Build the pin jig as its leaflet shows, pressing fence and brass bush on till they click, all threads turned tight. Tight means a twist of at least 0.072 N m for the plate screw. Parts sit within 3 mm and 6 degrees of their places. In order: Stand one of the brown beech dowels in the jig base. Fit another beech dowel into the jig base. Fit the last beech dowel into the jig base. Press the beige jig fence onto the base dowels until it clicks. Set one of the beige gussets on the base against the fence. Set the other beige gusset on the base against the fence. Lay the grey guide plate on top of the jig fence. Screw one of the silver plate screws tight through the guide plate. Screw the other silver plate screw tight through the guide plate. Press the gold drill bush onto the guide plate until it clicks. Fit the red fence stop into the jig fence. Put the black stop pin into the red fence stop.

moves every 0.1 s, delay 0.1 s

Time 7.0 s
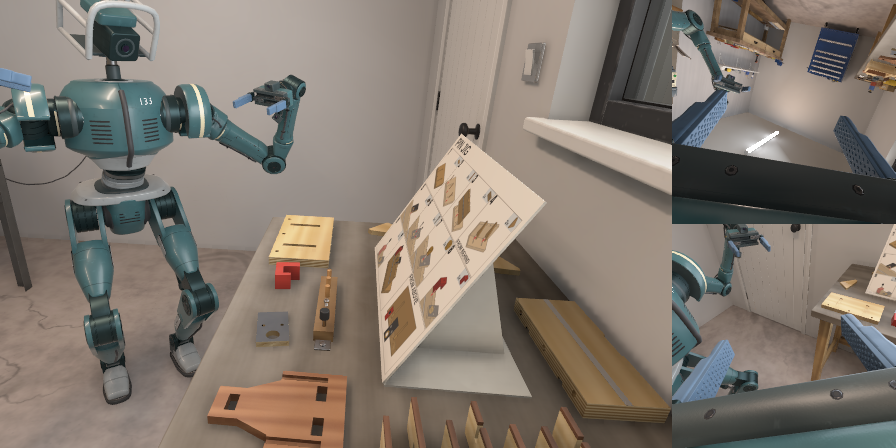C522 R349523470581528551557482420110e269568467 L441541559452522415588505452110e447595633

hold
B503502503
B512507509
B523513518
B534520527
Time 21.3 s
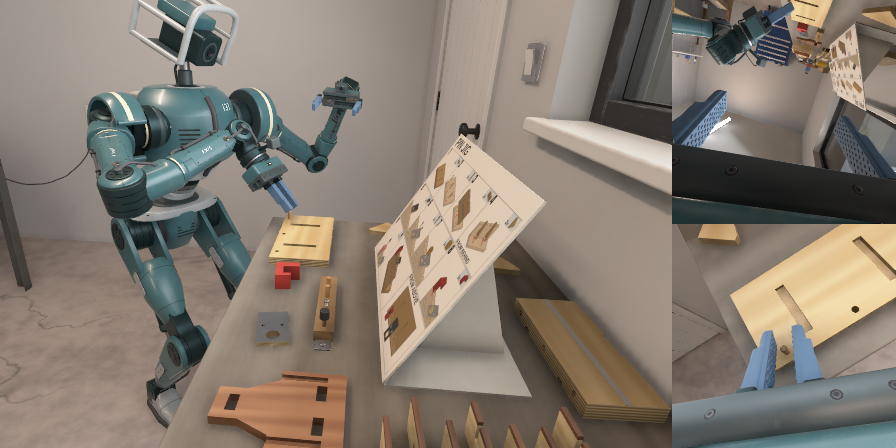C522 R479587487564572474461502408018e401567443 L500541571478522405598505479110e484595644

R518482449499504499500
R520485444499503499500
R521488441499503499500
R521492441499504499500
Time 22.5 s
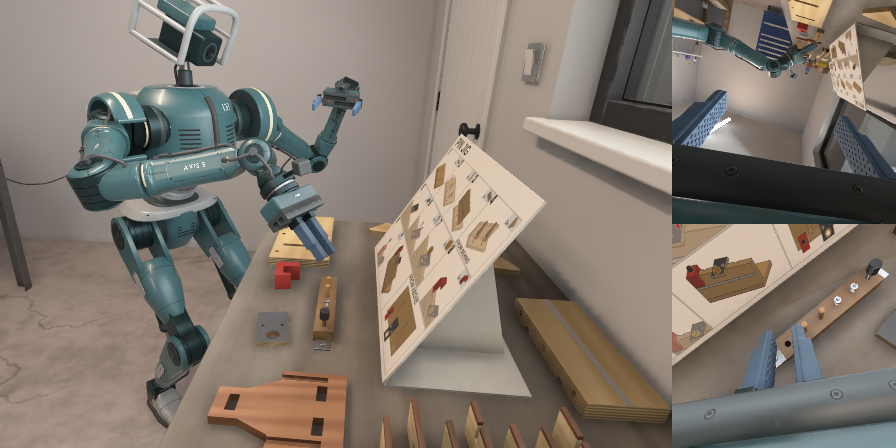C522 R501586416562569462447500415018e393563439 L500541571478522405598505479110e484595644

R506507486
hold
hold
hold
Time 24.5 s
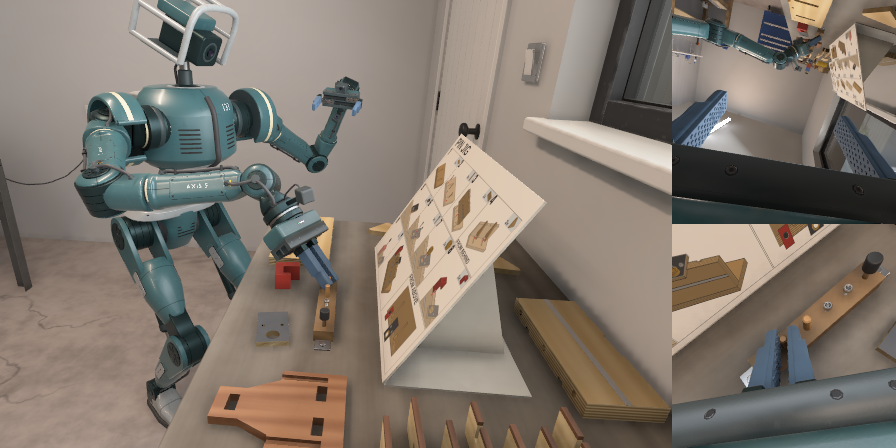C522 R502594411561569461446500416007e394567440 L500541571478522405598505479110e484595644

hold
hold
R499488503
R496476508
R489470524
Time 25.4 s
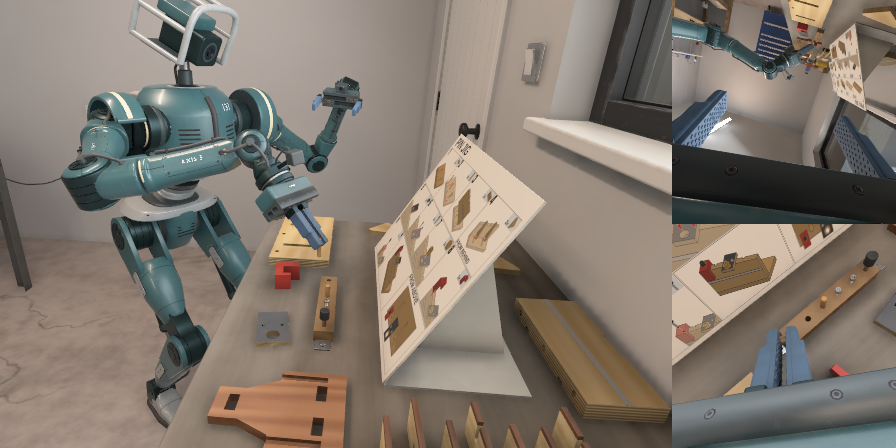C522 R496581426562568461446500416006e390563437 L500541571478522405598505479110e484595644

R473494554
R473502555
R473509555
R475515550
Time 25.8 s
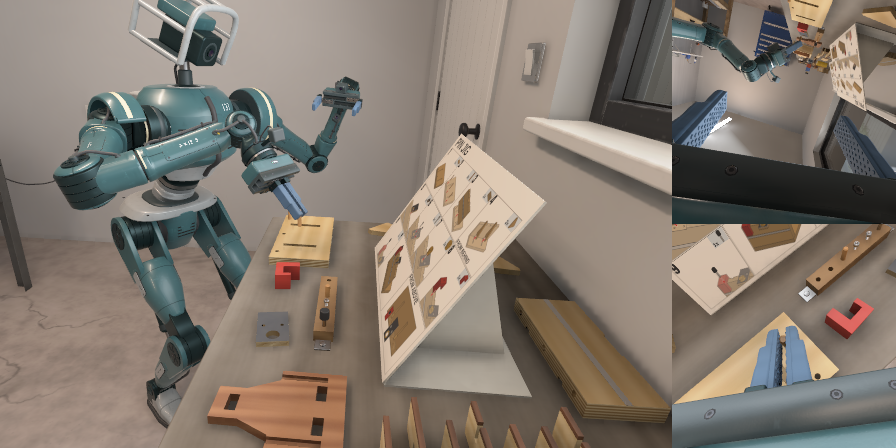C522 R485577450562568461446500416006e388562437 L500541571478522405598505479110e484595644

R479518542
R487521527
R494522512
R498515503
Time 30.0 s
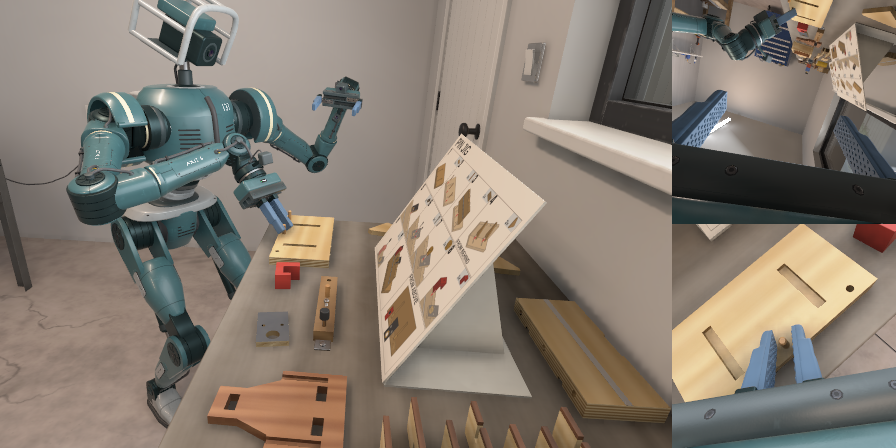C522 R476592468559571462445500416017e390570439 L500541571478522405598505479110e484595644

R516477463500503500500
R521481451500504500500
R524484446499504499500
R525490444499504499500
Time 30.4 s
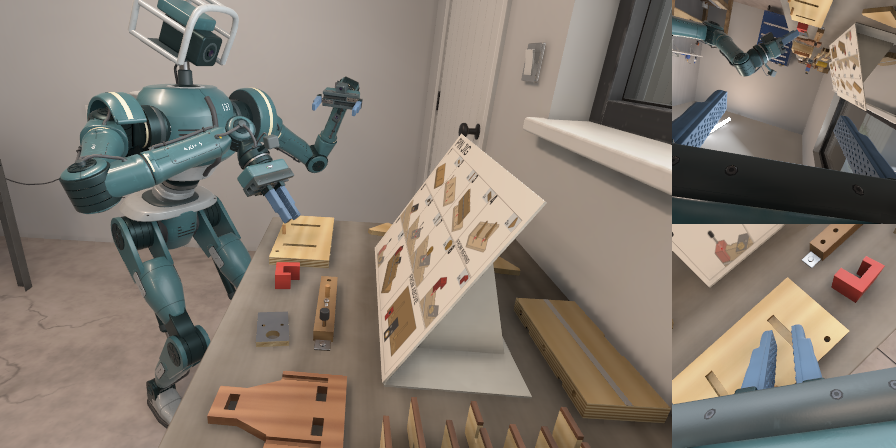C522 R482582454557571459442500418017e390564437 L500541571478522405598505479110e484595644

R525495443499504499500
R525502443499504498500
R525508443499504498500
R524514446499504499500
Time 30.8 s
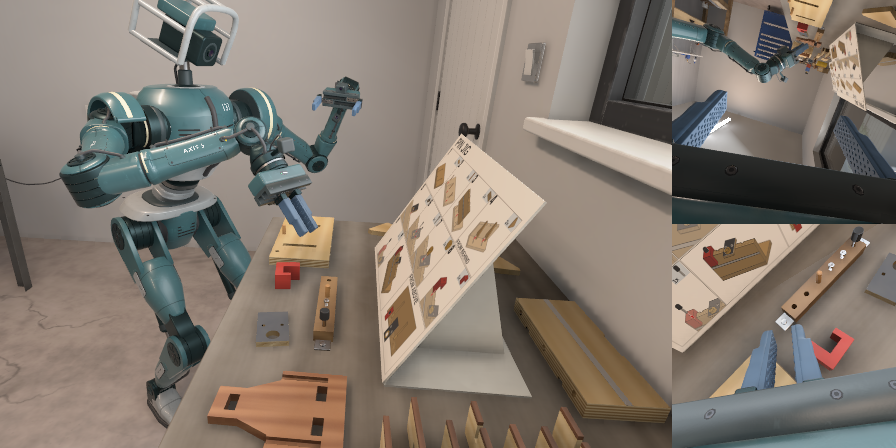C522 R492579429556570455437500422017e391561438 L500541571478522405598505479110e484595644

R521517451499504499500
R517517462499503499500
R512514473499502499500
R507508486
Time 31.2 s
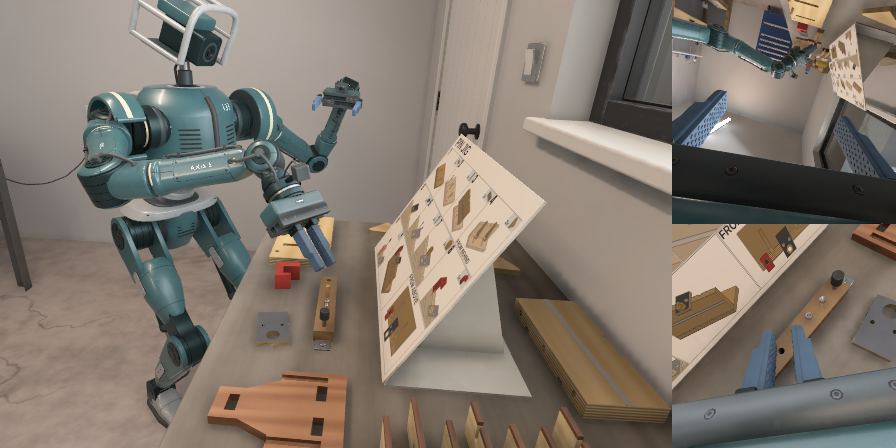C522 R501586407554569452433501426017e397562440 L500541571478522405598505479110e484595644

hold
hold
R500501501
hold
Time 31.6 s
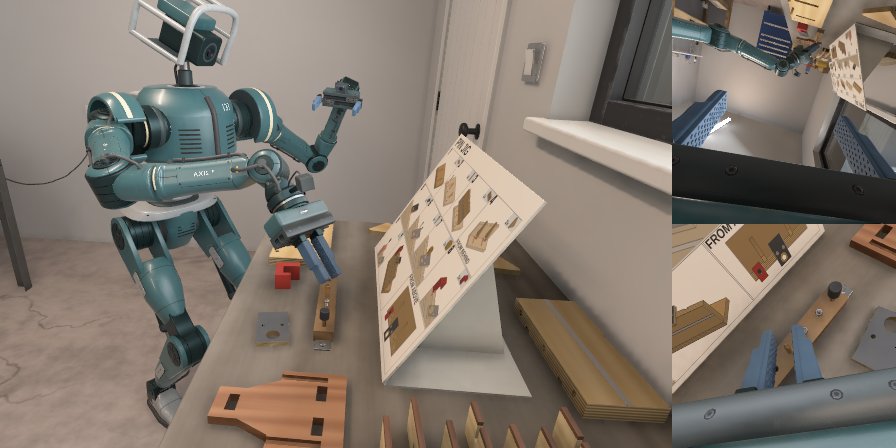C522 R502588404554568451432500426017e399563441 L500541571478522405598505479110e484595644

hold
hold
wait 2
R500507500
R500513500
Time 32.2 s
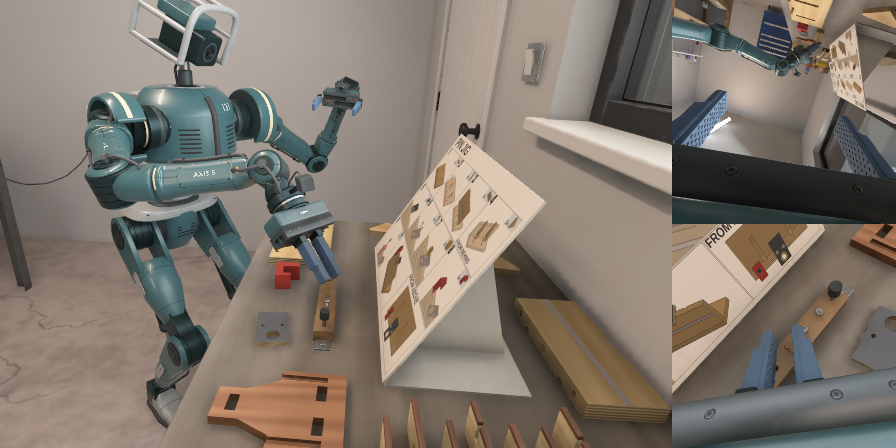C522 R502588404554568451432500426017e399563441 L500541571478522405598505479110e484595644

R500516500
R500513500
R500508500
hold
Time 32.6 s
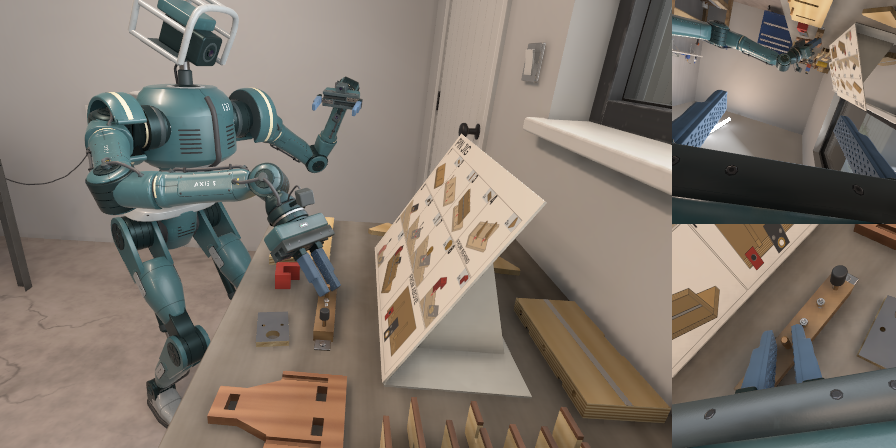C522 R502594404554568451432500426017e399566442 L500541571478522405598505479110e484595644

hold
R500500500499500500483
hold
hold
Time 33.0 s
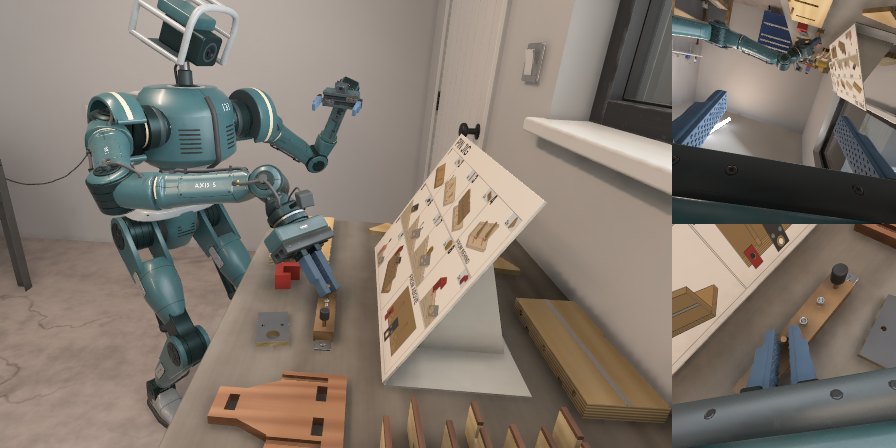C522 R502594404554568450432500426007e399566442 L500541571478522405598505479110e484595644

hold
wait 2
R498488502
R494477507
R484472520
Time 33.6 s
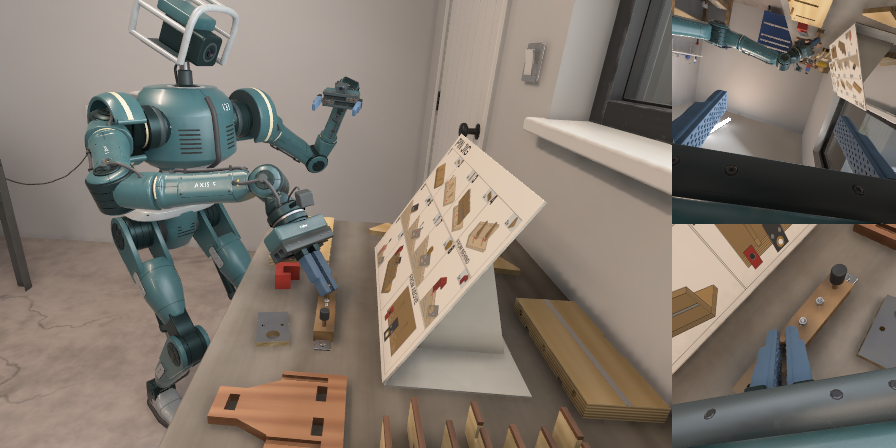C522 R502591404554568450432500426007e398564441 L500541571478522405598506479110e484595644

R473474532
R467480539
R465486544
R466496549
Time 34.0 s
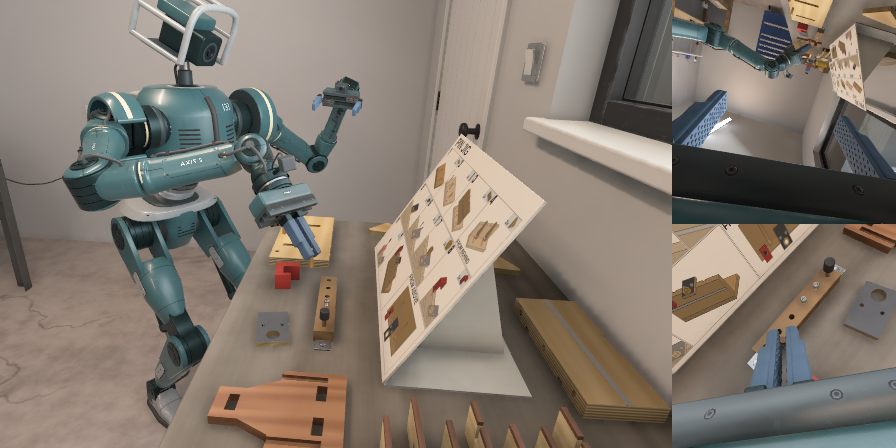C522 R492582416554568450432500426007e390563437 L500541571478522405598505479110e484595644

R469505550e487501496
R473509547
R476511541
R484516527
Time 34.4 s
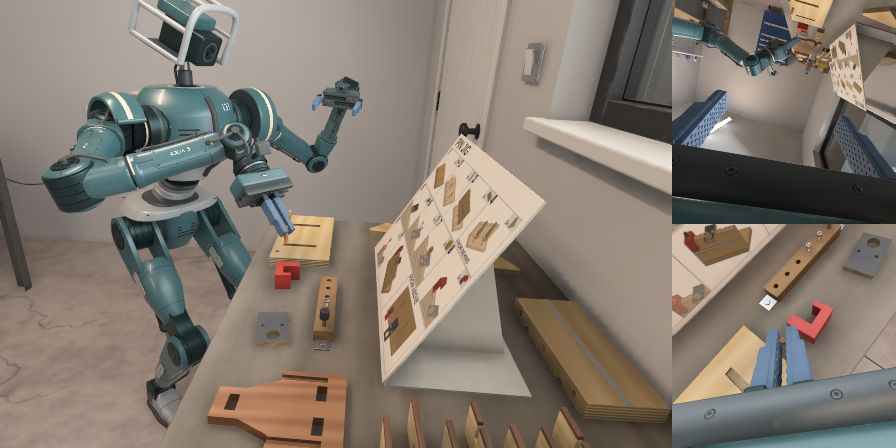C522 R479582438554567450432500426007e383564436 L500541571478522405598505479110e484595644

R493520513
R498514504
hold
hold
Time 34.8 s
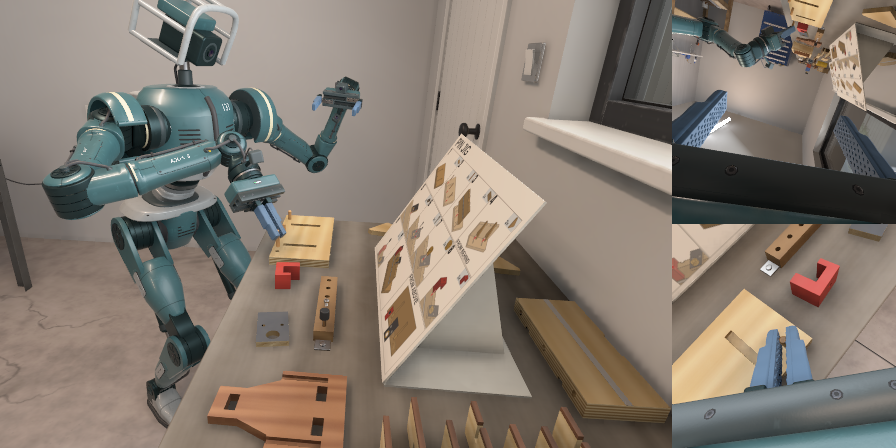C522 R475589446554568450432500426007e382567436 L500541571478522405598505479110e484595644

hold
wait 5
R500503499501501500500
R500506499503501501500
R500508500
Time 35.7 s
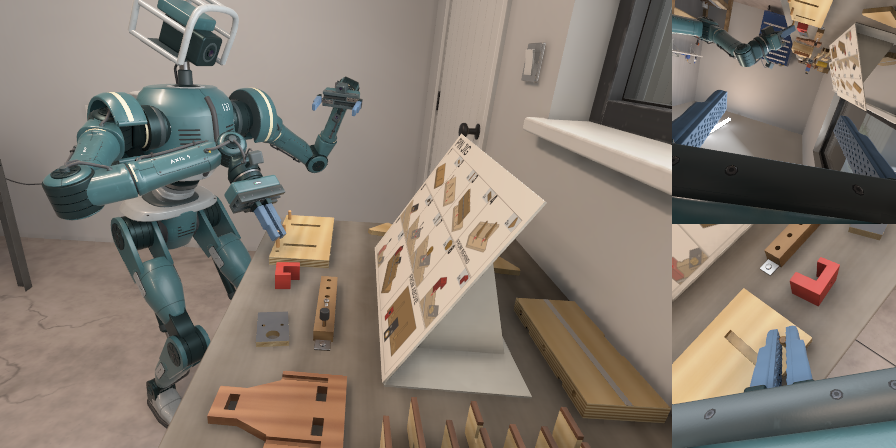C522 R475589445553568450432500427007e382567436 L500541571478522405598505479110e484595644

R500508500
R499508500500500501500
R499510499
hold
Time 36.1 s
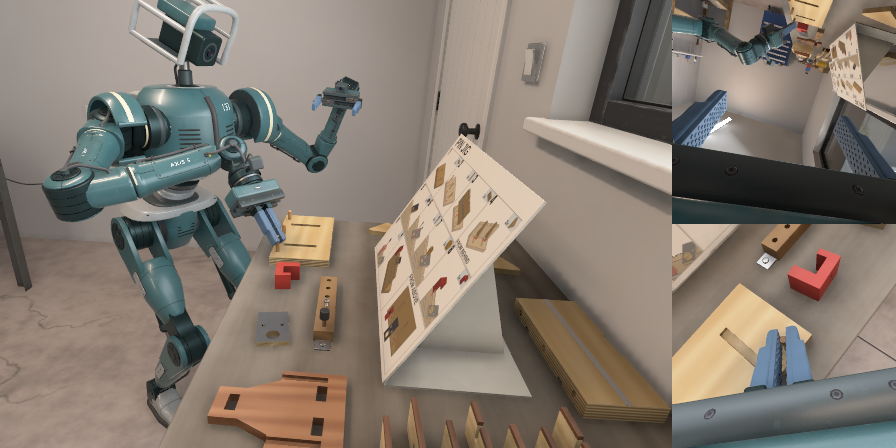C522 R475591445553570451432501427007e382568436 L499541571478522405598505479110e484595644

R500510499501500502500
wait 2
R500513498501500503500
R500517498501500504500
R499522498
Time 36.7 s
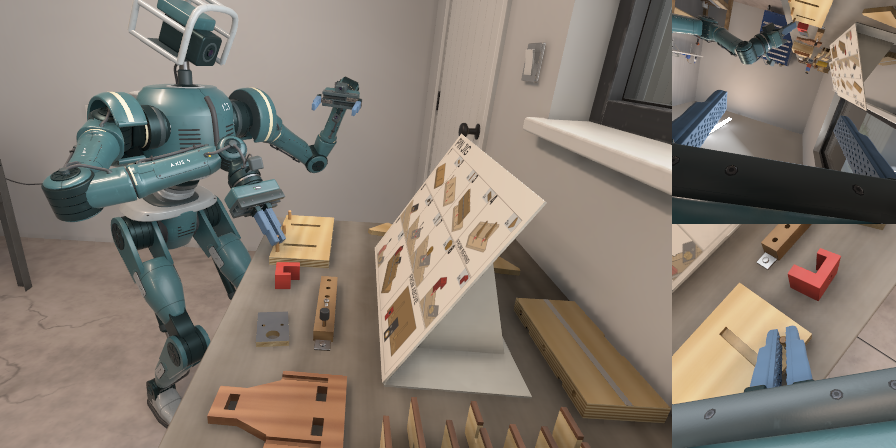C522 R475591446553569451432500427007e382568436 L499541571478522405598505479110e484595644

R499526499
R499526498
R500521498
hold
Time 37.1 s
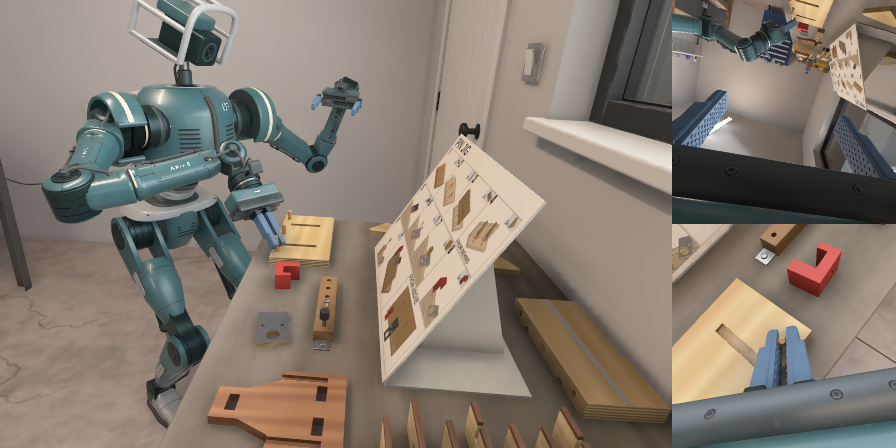C522 R475593446553569450432500427007e381569436 L499541572478522405598505479110e484595644

hold
R500510498501500502500
R500502499500500500510
R500500499500501500507
hold
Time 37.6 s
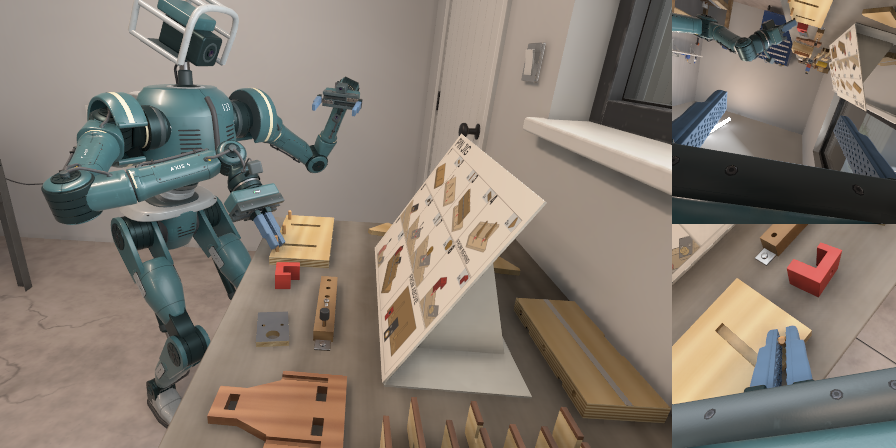C522 R475594446553568450432500427011e381569436 L500541571478522405598505479110e484595644

hold
R500498501
R499496501
R499494502
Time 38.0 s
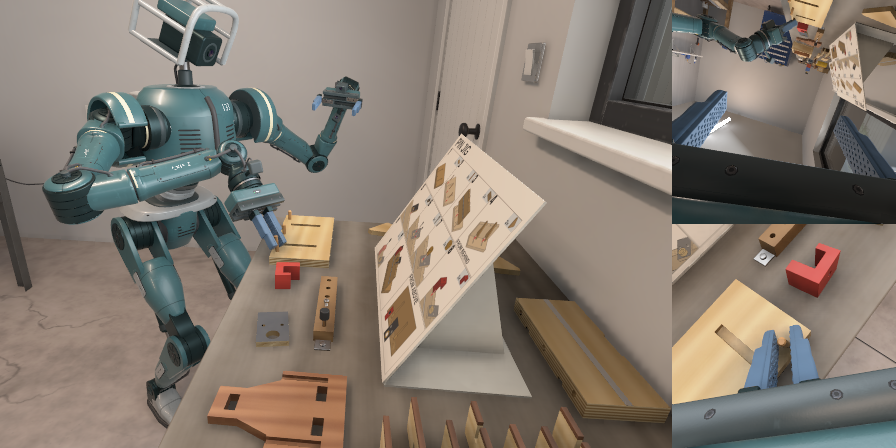C522 R475593446553568450431500427014e382569436 L500541571478522405598505479110e484595644

R499496501
hold
hold
R500500500500500500486
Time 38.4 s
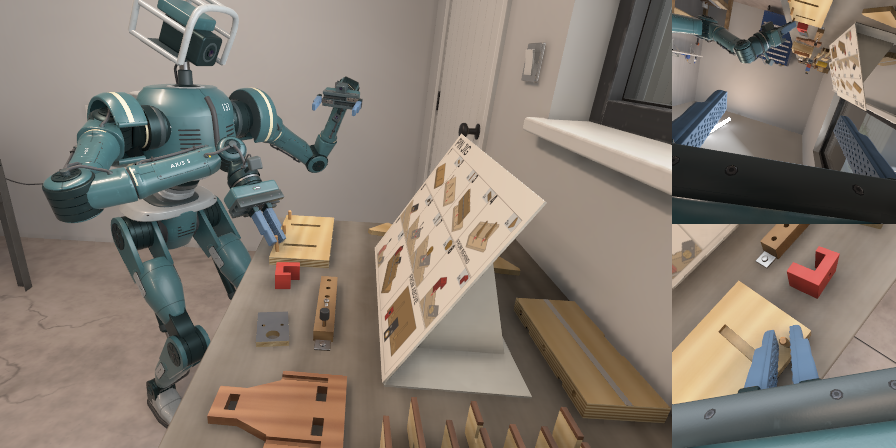C522 R475592446553568450431500427014e382568436 L500541571478522405598505479110e484595644

hold
hold
hold
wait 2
R500502500503499503500
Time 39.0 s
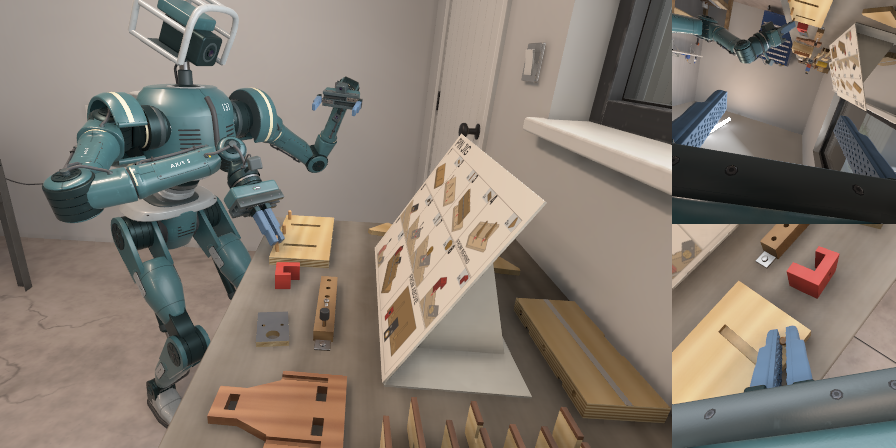C522 R475592446553568450431500427007e382568436 L500541571478522405598505479110e484595644

R500505499506499506500
R500507499507499508500
R500510500507500508500
R500512500506500507500
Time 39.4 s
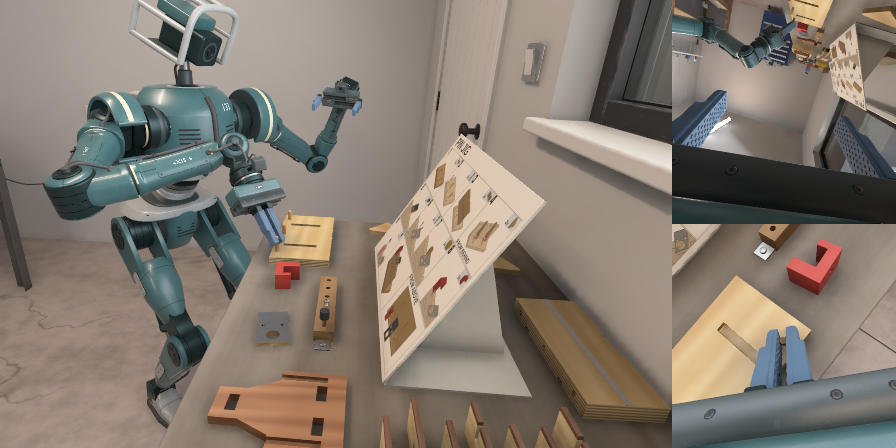C522 R475592446548576456432501426007e383567436 L500541571478522405598505479110e484595644

R500515499504500505500
R499519499503500504500
R499521499
R499521499
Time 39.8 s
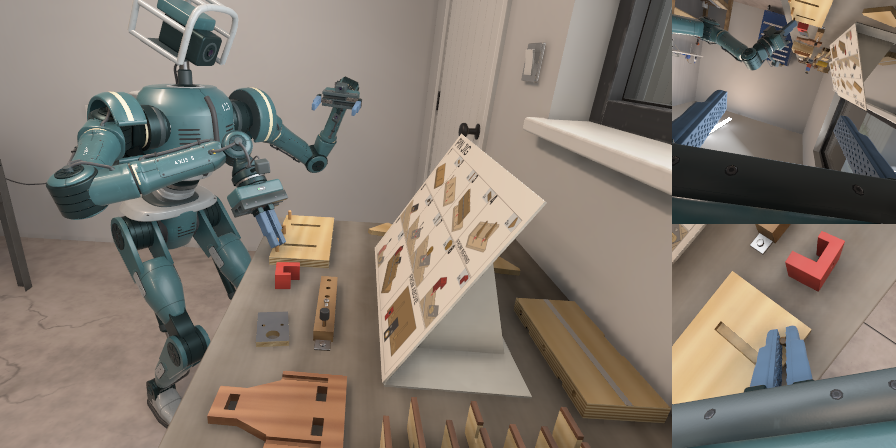C522 R475593446546579459432502427007e384567436 L499541571478522405598505479110e484595644

hold
hold
hold
R498521499
R498523499502500504500
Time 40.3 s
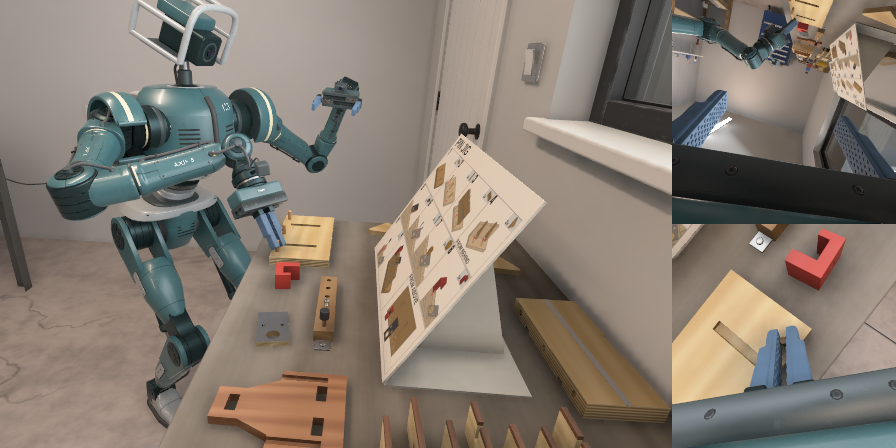C522 R475594446546579459432502427007e384568436 L499541571478522405598505479110e484595644

R498522499
R498521499
hold
hold
R499510499501500503500
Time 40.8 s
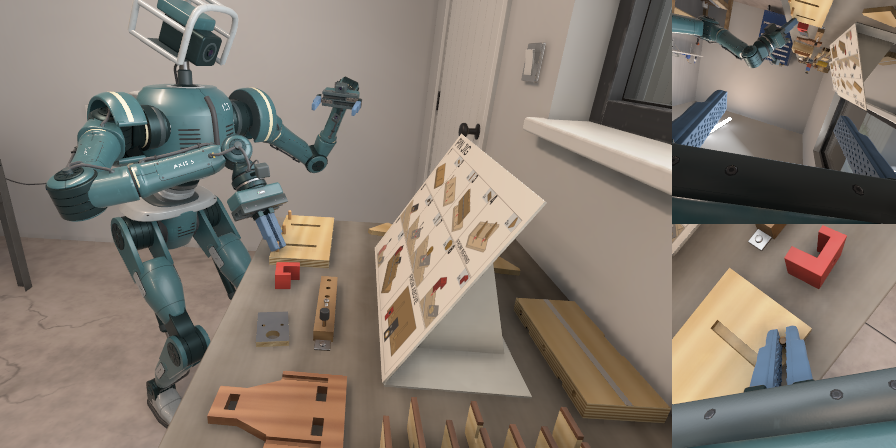C522 R475595446546579459432502427007e383568436 L499541571478522405598505479110e484595644

R500501500501500502511
R500499500501500501500
R500498499
hold
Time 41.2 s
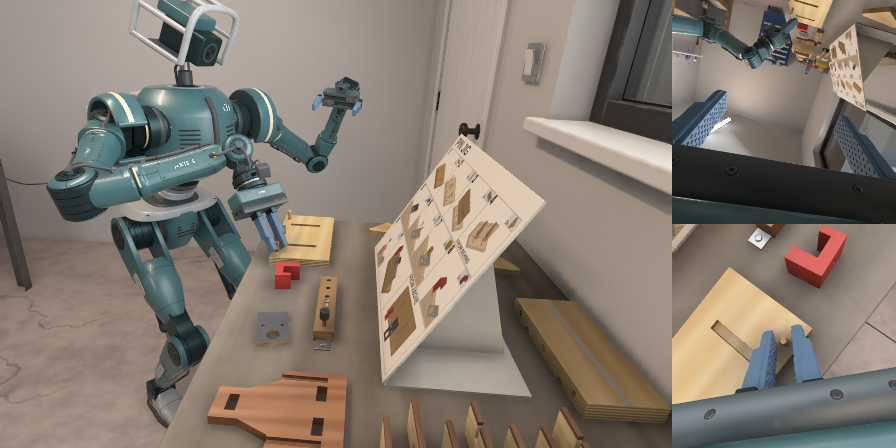C522 R475595446545580460432502427018e384568436 L500541571478522405598505479110e484595644

hold
hold
hold
L499499498499501500500
L497495496497502500500
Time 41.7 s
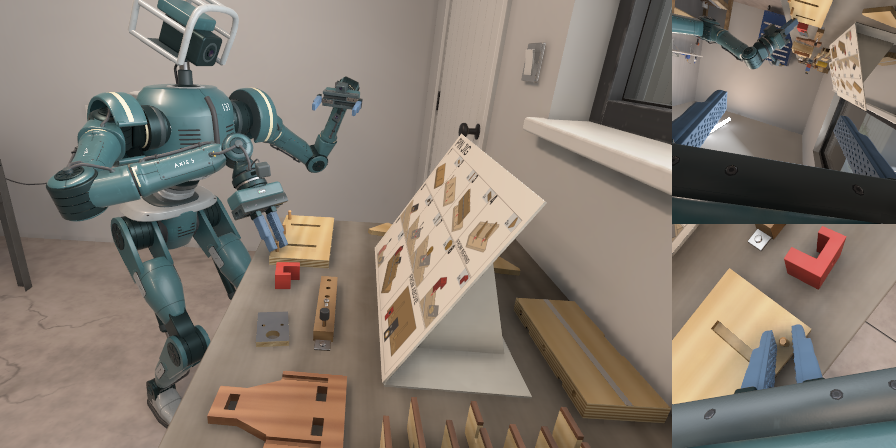C522 R475595445545580460432502427018e384568436 L499541571478522405597505478110e484595644

L495491493494504500500
L492487490492505501500e502501497
L490484488490506502500e502500498
L489481487488507502500e503501496
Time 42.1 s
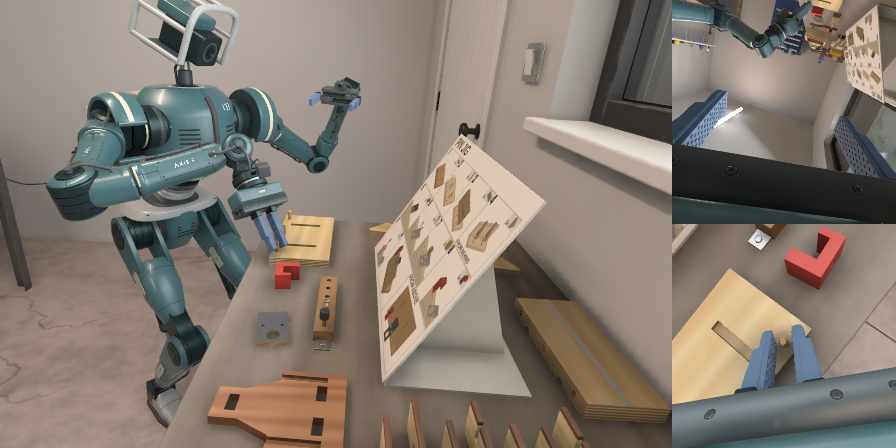C522 R475595445545580460432502427018e384568436 L496535567471511405596504471110e485595642

L488476487485508503500e505501493
L487472487483509504500e506501492
L488470487482510506500e507500491
L489468487482509508500e507501491
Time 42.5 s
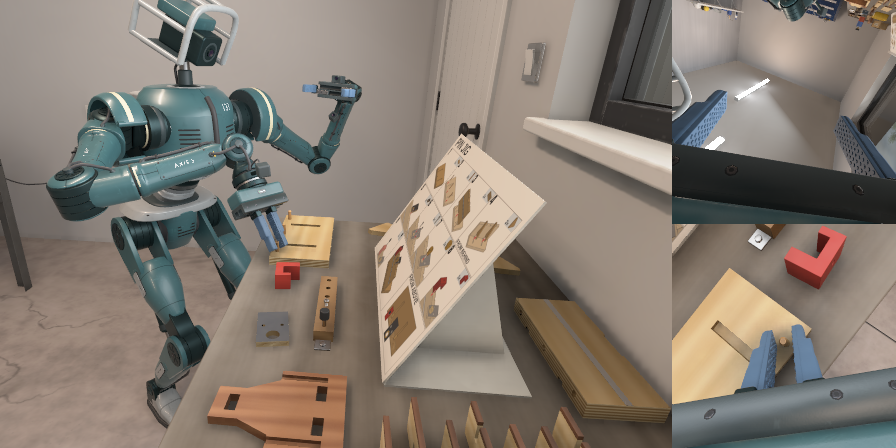C522 R475595445545580460432502427018e384568436 L491525562460489409591502459110e487595640

L491466489481509511500e507501490
L495464490480508513500e508501489
L500465489481507516500e508501488
L505467488483506519500e509500487
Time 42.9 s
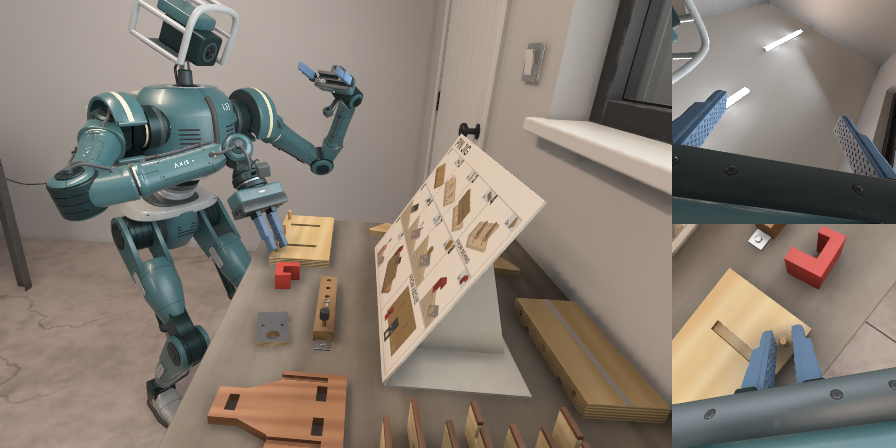C522 R475595445545580460432502427018e384568436 L488510557453457423584505447110e490595636

L511471486486505522500e509499488
L517476483489503524500e509499488
L523483477492502526500e509498487
L526492470497501528500e509497487
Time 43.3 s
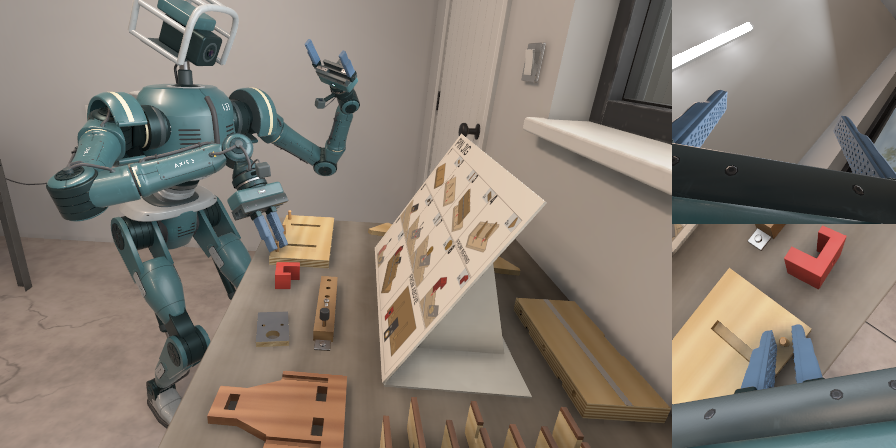C522 R475595445545580460432502427018e384567436 L494497548471428437574525438110e495594629

L528503463502499529500e509496487
L527514457507498529500
L524527451513497527500
L518538448519497525500e510492489
